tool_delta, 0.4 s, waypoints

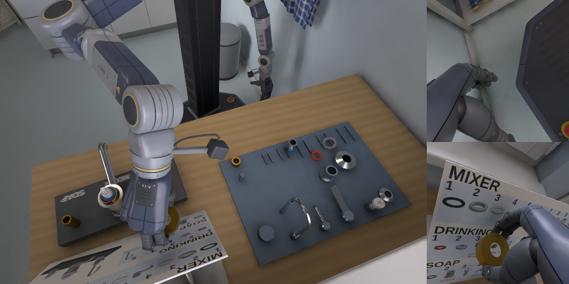R -96 485 105, 0 100 1, -19 1 -98, 46, tips 15 15 124, 24 75 125, 6 75 125, -10 43 56, -22 42 51. L 246 1070 956, -28 87 40, -51 -49 71, 96, tips 15 12 123, 21 -106 124, 4 -106 125, -13 -107 122, -28 -104 102. Base. Camera 1505, 0 86 50, 100 0 0

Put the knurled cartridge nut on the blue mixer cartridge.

R431498493499500435485t503533492i498484496m500484495r500500500l500500500 L500500500 B500500500
